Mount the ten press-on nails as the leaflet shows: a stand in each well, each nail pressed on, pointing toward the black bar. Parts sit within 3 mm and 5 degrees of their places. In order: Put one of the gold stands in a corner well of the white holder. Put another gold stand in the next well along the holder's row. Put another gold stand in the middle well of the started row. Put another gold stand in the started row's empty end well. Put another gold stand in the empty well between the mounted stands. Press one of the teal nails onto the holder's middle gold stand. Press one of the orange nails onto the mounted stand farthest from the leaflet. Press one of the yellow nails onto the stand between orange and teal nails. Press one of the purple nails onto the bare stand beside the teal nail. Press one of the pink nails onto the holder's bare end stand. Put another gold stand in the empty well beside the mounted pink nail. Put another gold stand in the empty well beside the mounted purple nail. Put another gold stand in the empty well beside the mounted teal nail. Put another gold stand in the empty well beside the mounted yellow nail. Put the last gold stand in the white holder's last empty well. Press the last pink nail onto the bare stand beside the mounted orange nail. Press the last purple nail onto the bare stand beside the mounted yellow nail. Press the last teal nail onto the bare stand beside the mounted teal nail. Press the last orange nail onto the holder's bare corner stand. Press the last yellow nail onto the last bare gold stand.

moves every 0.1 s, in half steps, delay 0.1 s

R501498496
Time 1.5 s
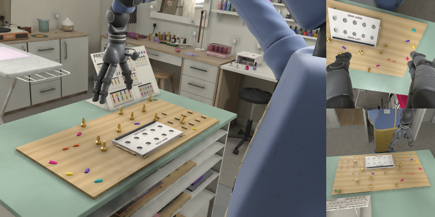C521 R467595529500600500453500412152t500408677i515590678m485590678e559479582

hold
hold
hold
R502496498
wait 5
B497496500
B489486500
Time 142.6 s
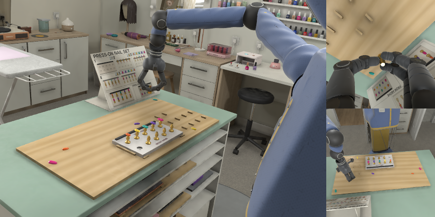C521 R498629638495600501400495497000t500487659i515510660m485509660e608524625

R498498357496492499500e480462483
R498498355496492499500e474474485
R500500357496492498500e467488488
R500500355498492500500e460490485
R498500355498492500500e452488482
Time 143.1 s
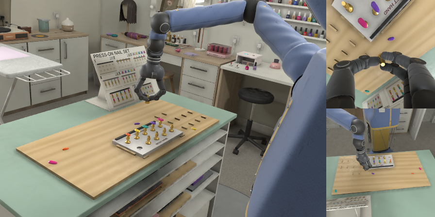C521 R497628601496600501401496490000t500487659i515510660m485509660e602517622

R498500355496492499500e446490479
R498502357496492498500e437488474
R500508355498492498500e427490469
R498528355498492500500e418502465
R500552359498492500500e410516464
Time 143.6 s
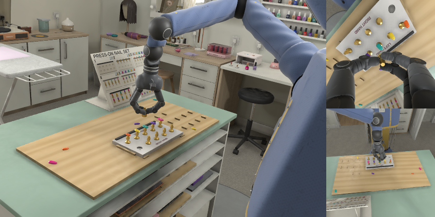C521 R495629559496600501402496482000t500487659i515510660m485509660e586513615

R500568373498494500500e406526462
R500572391496494499500e414536465
R501554428
R501530460
R502512484
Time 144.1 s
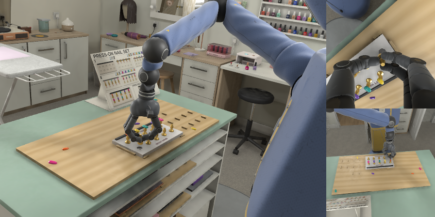C521 R494644529497600500403497476000t500487659i515510660m485509660e563518606

hold
hold
hold
R500498500500500502500
R500498500501500504500
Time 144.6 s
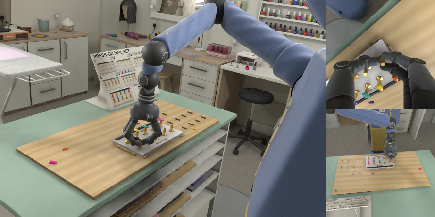C521 R494646527496600499403496476000t500487659i515510660m485509660e562520605

R502500500
R502502500
R500504500
R500504498
R500504498
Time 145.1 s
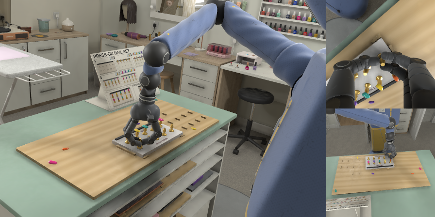C521 R494647528494600499403494476000t500487659i515510660m485509660e562520606

R500504498
R502504498
R502504498
R500504498
R500504498
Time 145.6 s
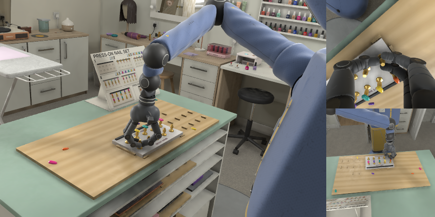C521 R494648528494600499403494476000t500487659i515510660m485509660e562521606

R502502498
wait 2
R500500498
Rt500499500i500502500m500502500
Rt500495500i500507500m500507500
Rt500492501i500510500m500510500
Rt500493500i500510500m500510500
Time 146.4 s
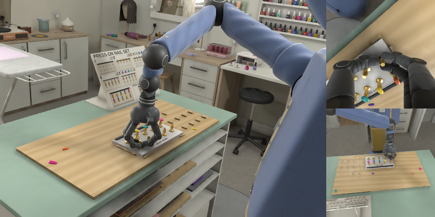C521 R494649528494600499403494476003t500485658i515511660m485511660e561522606

Ri500506500m500506500
Ri500502500
hold
Rt500498500i500501500m500502500
R500490498
R500476498m500501500
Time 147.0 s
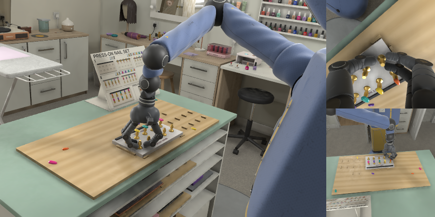C521 R494649528494600499403494476020t500478658i515521660m485521660e561522606

R493454495502496500500i500501500e503468490
R479440487502490500500e498456482
R449446473500478498500e470462464
R418464459501464496500e440476446
R392482446501454496500e415484425
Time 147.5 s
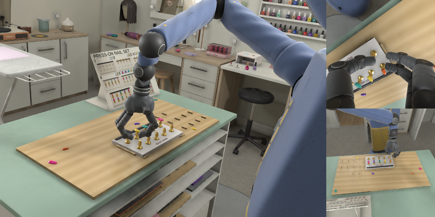C521 R486637524495600499407495465022t500477658i515522660m485522660e560514602

R377494438502448498500e404490411
R375498438502446500500e403494403
R375498436502446500500e406498397
R375498436502446500500e409498388
R375500438502446500500e414500380
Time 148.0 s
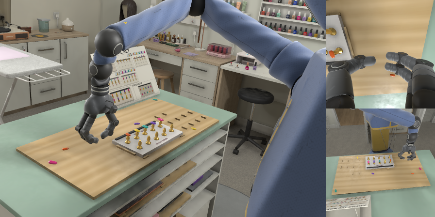C521 R453636509500600499434499425022t500477658i515522660m485522660e535511578

R377510440502448502500e419508377
R384522443502450502500e425520380
R407544454504460502500e436534399
R437556470503472504500e452542429
R470550486501484504500e474536466
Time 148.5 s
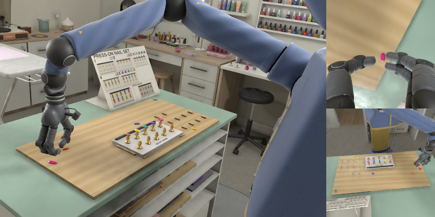C521 R424641496502600500469501405022t500477658i515522660m485522660e513515547

R490530499e489522491
R502510502
R504502502
hold
hold
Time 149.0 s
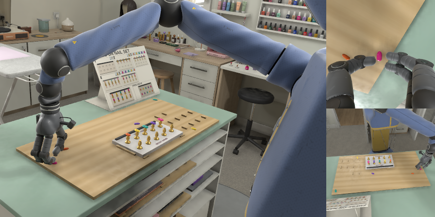C521 R420649494500600501476501403022t500477658i515522660m485522660e509520542

hold
hold
R505498505
hold
hold
hold
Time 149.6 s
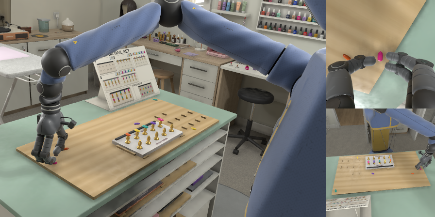C521 R420649494500600501476501403022t500477658i515522660m485522660e510520543

R502502500t500501500
R502506502t500502499i500498499m500499499
R502512502t500503500i500497500m500497500
R502514502500498500500t500501500i500499500m500499500
R502514500t500501500i500499500m500499500
R502512500t500499500
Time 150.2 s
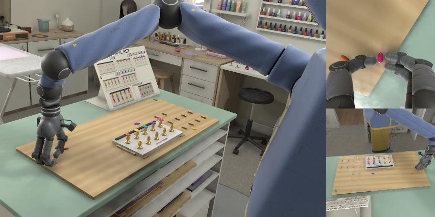C521 R420652494500600501477501403018t500479658i515520660m485520660e509521543

R504508502t500501500i500499500m500499500
Rt500499500
R502500500t500501500
Rt500503500i500497500m500497500
R502498500t500504500i500495500m500496500
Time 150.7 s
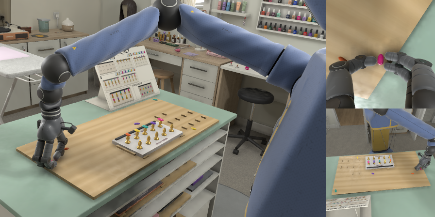C521 R420654495500600501477501403018t500479658i515519660m485519660e509523543

Rt500504500m500496500
Rt500504500i500495500m500496500
Ri500495500m500496500
Rt500498500i500495500m500500501
Rt500500499i500499499m500499499
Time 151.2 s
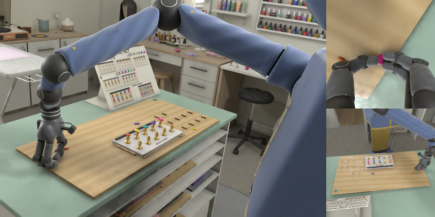C521 R420654495500600501477501403008t500484658i515514660m485515660e509523543

Rt500501499
Rt500503499i500500499m500498499
hold
Rm500498500
hold
hold
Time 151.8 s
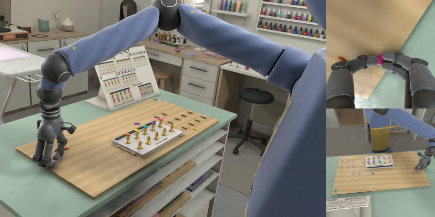C521 R420654495500600501477501403008t500483658i515513660m485515660e509523543

R502494500
R504490501
R508484503500496500500
R515476508500488500500t500501500
R532454514500468500500
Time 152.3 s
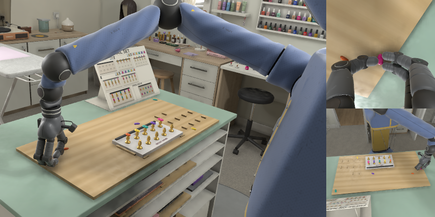C521 R421652495500600501478501402008t500483658i515513660m485515661e509522543

R550434522500448500500e539426525
R566430533500432500500t500502499m500499499e552412533
R576442538500422500500e558416538
R578464540498418500500e554432537
R578486538498416498500e548446534
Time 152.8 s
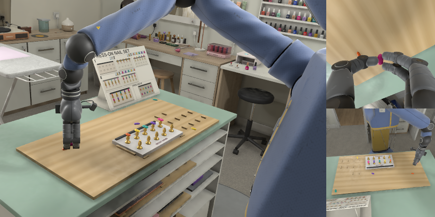C521 R436637502499600501536502407008t500483659i515513660m485515660e521503551

R578496538500416498500e545464540
R580498538500418498500e546482554
R580500540500418498500e547492562
R578498538500418498500e546498564
R578498538500418500500e548490554
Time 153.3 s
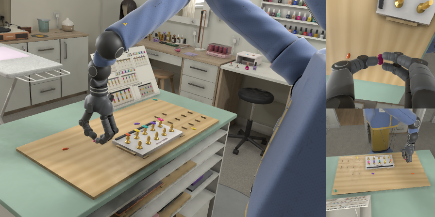C521 R457636512499600500591501459008t500483659i515513660m485515660e535493564

R580500538500416498500e549500561
R578498536500416498500e549500557
R578500538500418498500e550512565
R578496536500418498500e553506559
R576500538500420498500e551496545
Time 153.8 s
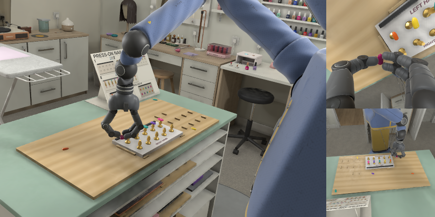C521 R479636521499600500594501535008t500483659i515513660m485515660e549493581

R568504533500428498500e546514548
R557510525500438498500e537522545
R538518517500460500500e519518527
R519518508502480500500
R508512503502492498500
